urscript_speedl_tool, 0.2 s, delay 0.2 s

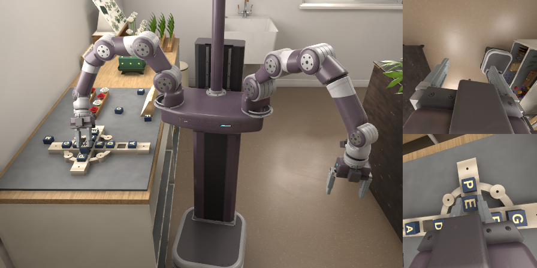R -516 851 1210, 7 80 -60, -100 8 -1, 35. L 481 772 831, 0 100 0, -98 0 18, 94. Base. Camera 932, 0 55 84, 100 0 0

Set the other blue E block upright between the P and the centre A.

speedl(in_tool([-0.017, 0.007, 0.007, 0.00, 0.00, 0.00]), a=5) # right
rq_move(188) # right
speedl(in_tool([0.000, 0.000, 0.000, 0.00, 0.00, 0.00]), a=5) # left
rq_move(0) # left
set_base([0.000, 0.000, 0.00])
